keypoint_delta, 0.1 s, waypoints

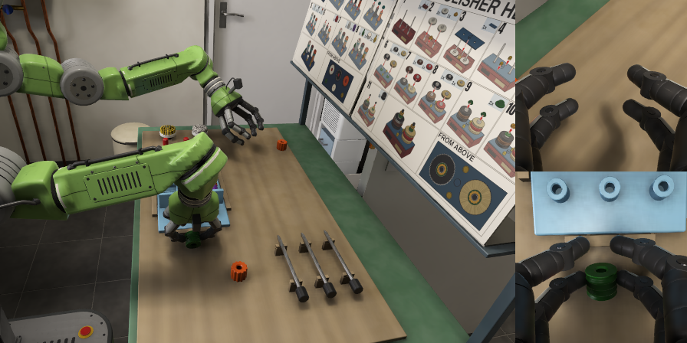R -90 539 586, -9 92 39, 97 0 24, 17, tips 18 -17 145, 18 16 145, -18 21 146, -18 -22 146. L 23 480 935, 67 62 -41, -57 8 -81, 44, tips 18 30 146, 18 -30 146, -18 -30 146, -18 30 147. Base. Camera 582, 5 54 84, 100 -9 0

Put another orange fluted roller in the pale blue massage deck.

R502509494490488521499488523t500500500i500500500m500492498r500505498 L553523556551461519524467534i500500500m500500500r500501500 B500500500
